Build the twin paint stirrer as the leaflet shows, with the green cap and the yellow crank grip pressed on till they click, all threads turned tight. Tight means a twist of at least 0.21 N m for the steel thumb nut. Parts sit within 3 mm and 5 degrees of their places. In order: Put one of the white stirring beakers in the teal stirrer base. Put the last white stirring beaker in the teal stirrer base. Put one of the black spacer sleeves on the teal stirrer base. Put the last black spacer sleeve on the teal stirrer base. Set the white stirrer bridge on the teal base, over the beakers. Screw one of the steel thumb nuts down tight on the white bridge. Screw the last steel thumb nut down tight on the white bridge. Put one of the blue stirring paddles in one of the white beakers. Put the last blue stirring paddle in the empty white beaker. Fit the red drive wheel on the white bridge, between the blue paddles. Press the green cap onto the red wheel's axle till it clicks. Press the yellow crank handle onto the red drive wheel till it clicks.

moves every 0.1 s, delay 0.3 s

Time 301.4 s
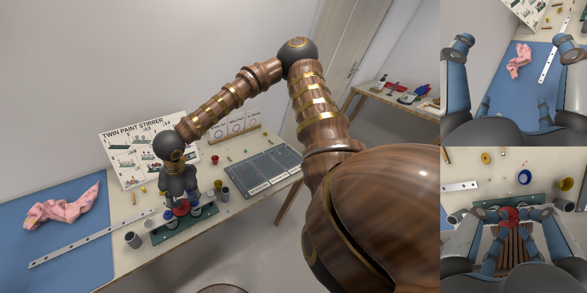C543 R465644337495599512591510459039t500471679i529500678m500529679r471500679e553537374 L320612278515553583599488490195t500610679i610500679m500390679r390500679e366629152

R529491537505514506500e554519493
R531493539502515505500
R532494542501515505500
R532496541500515505500
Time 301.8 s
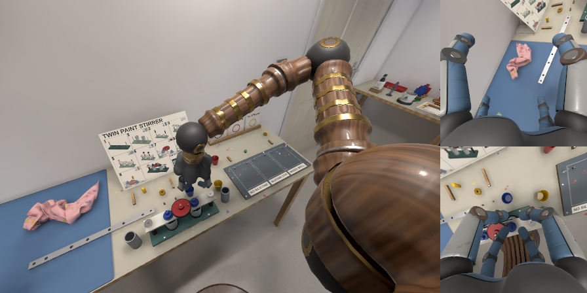C543 R476639352489596526579525443039t500471679i529500678m500529679r471500679e572537371 L320612278515553583599488490195t500610679i610500679m500390679r390500679e366630152

R533498541499514504500
R532499542498514504500e537504481
R532501542498514504500
R532502542499514504500
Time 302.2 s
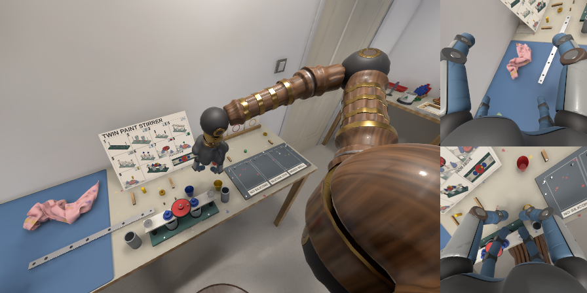C543 R489637370488595529562530427039t500471679i529500678m500529679r471500679e595541364 L320612277515553583599488490195t500610679i610500679m500390679r390500679e366630152

R532504541499515504500
R532505541499515504500e521511487
R532507541499514505500e518511489
R531508541500514505500
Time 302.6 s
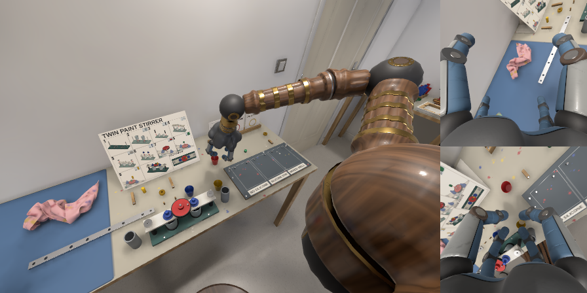C543 R503637389489595528543530415039t500471679i529500678m500529679r471500679e610544356 L320612278515553583599488490195t500610679i610500679m500390679r390500679e366629152

R531510541500514504500
R531514540498514504500
R530515540496514503500e502514500
R529517538494515501500
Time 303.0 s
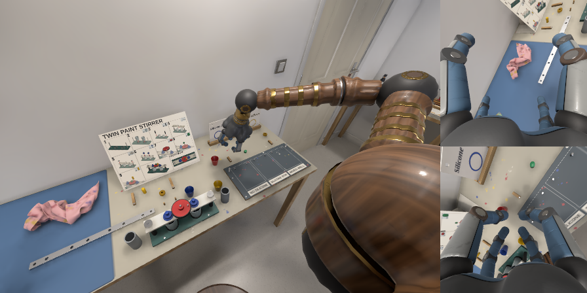C543 R517642407488595529521531407039t500471679i529500678m500529679r471500679e619551350 L320613278515553583599488490195t500610679i610500679m500390679r390500679e366630152

R526519537492514500500
R524523534490514499500
R522528530489514498500
R519532526489513497500
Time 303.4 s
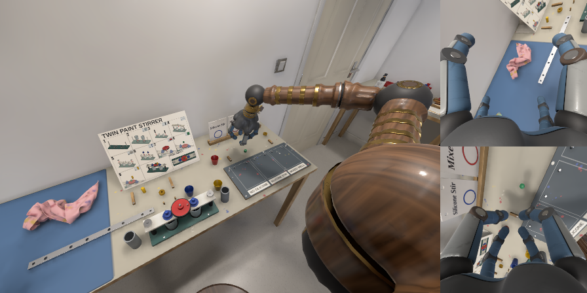C543 R530648425491597523499523403039t500471679i529500678m500529679r471500679e621557350 L319611278515554583599488490195t500610679i610500679m500390679r390500679e365629151

R514536520490511496500e472520521
R509538513492509496500e472520519
R504531506495506497500e480517512
R501521500
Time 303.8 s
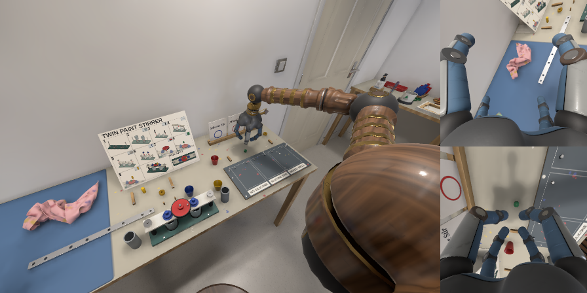C543 R539662437496600506479505402039t500471679i529500678m500529679r471500679e613566357 L319612277515554583599488490195t500610679i610500679m500390679r390500679e365629151

R500509499501501499500
hold
hold
hold
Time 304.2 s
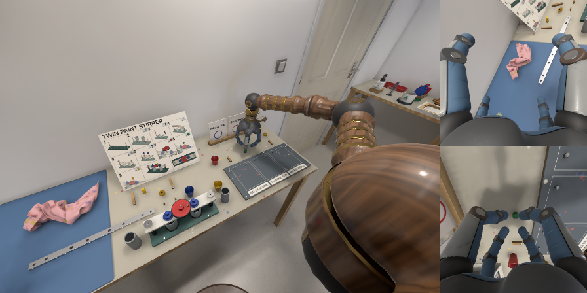C543 R541674439500600499472499404039t500471679i529500678m500529679r471500679e605574362 L320612277515554583599488490195t500610679i610500679m500390679r390500679e366630151

hold
hold
hold
R500510496
R499520493
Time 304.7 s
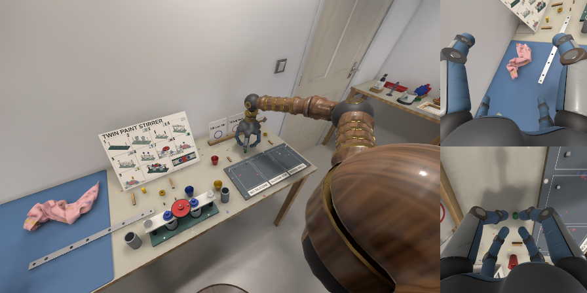C543 R541675439500600500472500404039t500471679i529500678m500529679r471500679e605575362 L320612277515554583599488490195t500610679i610500679m500390679r390500679e366630151

R499522495
R500517498e496510502
R501512499e496506502
R501507499e497504501
hold
